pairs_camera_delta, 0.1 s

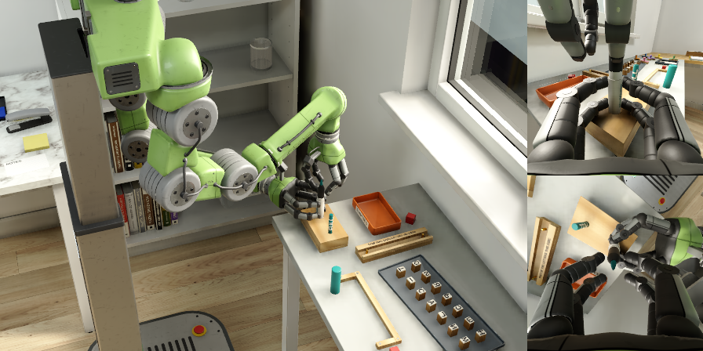R 160 23 2002, 1 79 61, -80 -36 48, 28, tips 18 -22 147, 18 22 147, -18 22 147, -18 -22 147. L 148 83 2032, 81 36 -46, -59 50 -64, 12, tips 19 14 145, 18 -14 145, -18 -14 145, -18 14 146. Base. Camera 1382, -1 -79 -61

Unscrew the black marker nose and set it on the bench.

R: position x=+1 y=+6 z=+4 rotation rx=+0.2 ry=+0.1 rz=-0.1 grip=+1 thumb thumb_x=+0 thumb_y=+0 thumb_z=+0 index index_x=+0 index_y=+0 index_z=+0 middle middle_x=+0 middle_y=+0 middle_z=+0 ring ring_x=+0 ring_y=+0 ring_z=+0 | L: position x=+0 y=+0 z=+1 rotation rx=+0.0 ry=+0.0 rz=+0.1 grip=-12 thumb thumb_x=+0 thumb_y=-33 thumb_z=-22 index index_x=+0 index_y=+46 index_z=-34 middle middle_x=+0 middle_y=+46 middle_z=-34 ring ring_x=+0 ring_y=-47 ring_z=-36 | base forward=+0 left=+0 turn_left=+0.0
